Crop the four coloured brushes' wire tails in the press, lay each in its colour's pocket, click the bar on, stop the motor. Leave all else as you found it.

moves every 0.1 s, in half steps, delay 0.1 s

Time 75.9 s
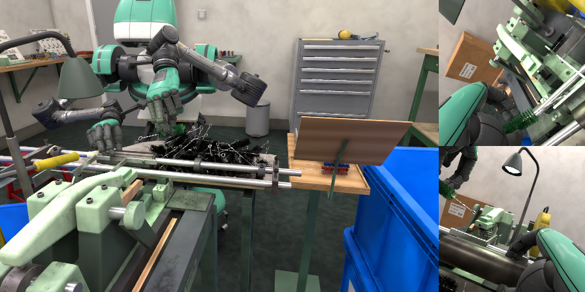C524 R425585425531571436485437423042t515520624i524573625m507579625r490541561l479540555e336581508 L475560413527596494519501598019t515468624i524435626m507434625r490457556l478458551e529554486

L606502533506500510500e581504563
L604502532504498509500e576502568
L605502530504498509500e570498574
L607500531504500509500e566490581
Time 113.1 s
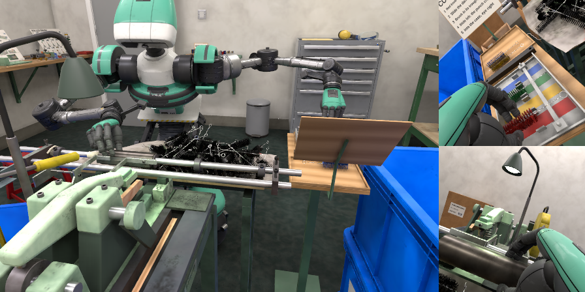C524 R425586425531571436485437423042t516520624i524573625m507579625r490541561l479540555e336582509 L593590496500600500519500598019t515469624i524435625m506435626r490457556l478458551e551541585

L498522499
L501514498
hold
hold
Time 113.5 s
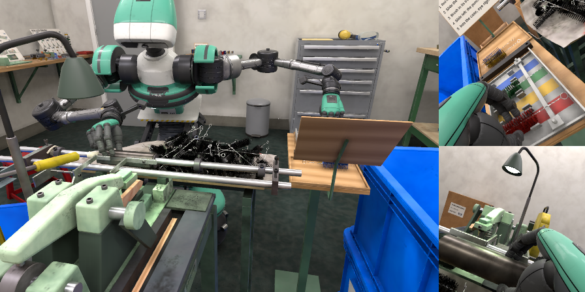C524 R425586425531571436485437423042t516520624i524573625m507579625r490541561l479540555e336582509 L593594496500600500519500598019t515469624i524435625m506435625r490457556l478458551e551542585

hold
hold
hold
hold
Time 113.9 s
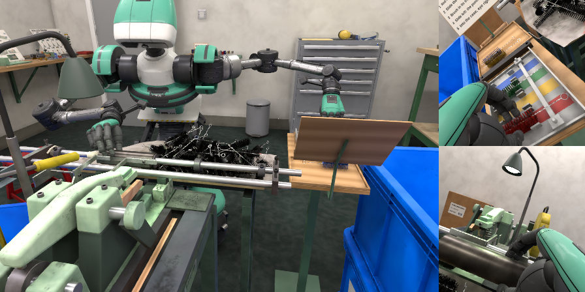C524 R425586425531571436485437423042t516520624i524573625m507579625r490541561l479540555e336582509 L594594496500600500519500598019t515469624i524435625m506435625r490457556l478458551e551542585

Lt501492498i499505499m500503499
Lt500497500i500502500m500501500
Lt500501500i500499500m500499500
L498500499t500501500i500499500m500499500
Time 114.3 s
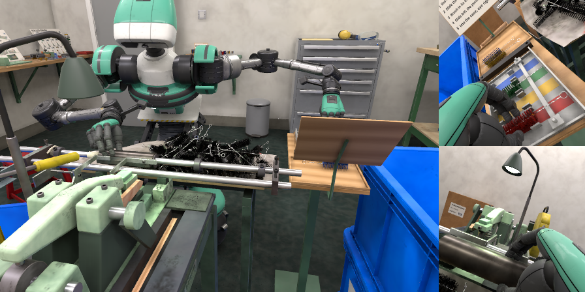C524 R425586425531571436485437423042t516520624i524573625m507579625r490541561l479540555e336582509 L594594496500600500518500598019t515469624i524435625m506435625r490457556l478458551e551542585

Lt500502500i500498500m500498500
Li500498500m500498500
hold
Lt500502500r500501502l500501502
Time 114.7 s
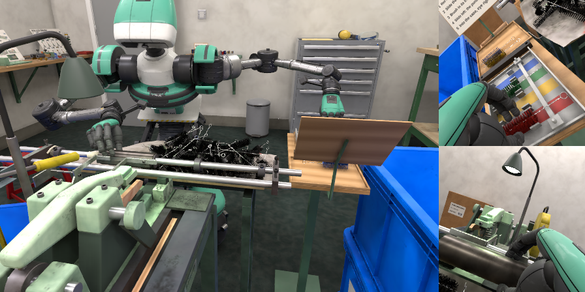C524 R425586425531571436485437423042t516520624i524573625m507579625r490541561l479540555e336582509 L593595496500600500518500598024t515472624i524433625m506433626r490457556l478458551e551542585

L500498500r500502506l501502505
L500482500t500502500r500501505l500501504
L499462497r500501503l500501503
L498448492r500500502l500500502
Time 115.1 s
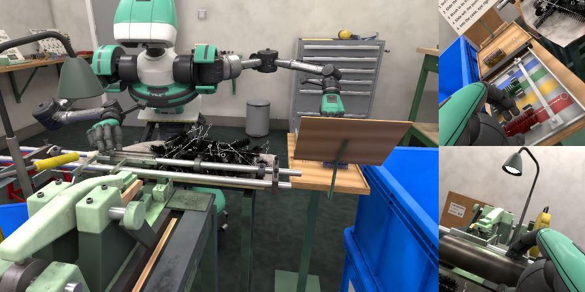C524 R425586425531571436485437423042t516520624i524573625m507579625r490541561l479540555e336582509 L593592497500600500518500598026t515473624i524432625m506432626r490459561l478460555e551541585

L497444482r500500502
L491460453r500500502l501500502
L483480423r500500502
L480496404r500500502l500500502
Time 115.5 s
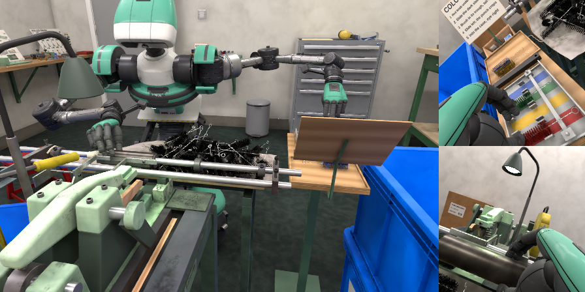C524 R425586425531571436485437423042t516520624i524574625m507580625r490541561l479540555e336582509 L592582490499600500519500598027t515474624i524432625m506432626r490459563l479460557e554539579

L480500400r500500502l500500502
L480500397
L480500397499498497500r500501501
L479500399r500501501
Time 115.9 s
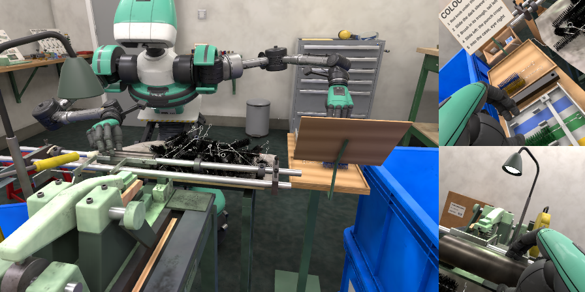C524 R425586425531571436485437423042t516520624i524573625m507579625r490541561l479540555e336582509 L588582468499600500519500598027t515474624i524432625m506432626r490459565l478461559e560538563

L479500399
L480502400
L481502403
L484500421
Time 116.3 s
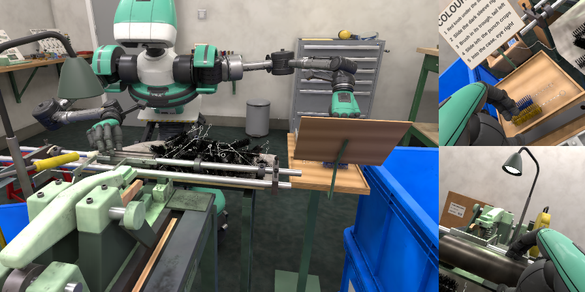C524 R425586425531571436485437423042t516520624i524573625m507579625r490541561l479540555e336582509 L585582449499600500518500598027t515474624i524432625m506432626r490460566l478461559e562541550

L489498444
L494498471
L497500489
hold
